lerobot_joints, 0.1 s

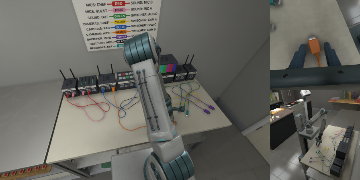R joints -15 41 -35 143 -28 5 123, 315 -181 17, -14 -40 -91, -94 33 1, 39. Torso joints 587. Base. Camera 1 135 737, 66 -13 -74, -20 -98 0
{"j1.pos": -14.7, "j2.pos": 41.5, "j3.pos": -35.3, "j4.pos": 142.6, "j5.pos": -27.5, "j6.pos": 5.0, "j7.pos": 122.7, "grip.pos": 35, "t1.pos": 587.3, "forward.pos": 0.0, "left.pos": 0.0, "turn_left.pos": 0.0}

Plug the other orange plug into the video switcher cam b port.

{"j1.pos": -14.7, "j2.pos": 41.8, "j3.pos": -35.3, "j4.pos": 142.6, "j5.pos": -27.4, "j6.pos": 4.6, "j7.pos": 122.7, "grip.pos": 35, "t1.pos": 587.2, "forward.pos": -0.1, "left.pos": 0.0, "turn_left.pos": 0.0}
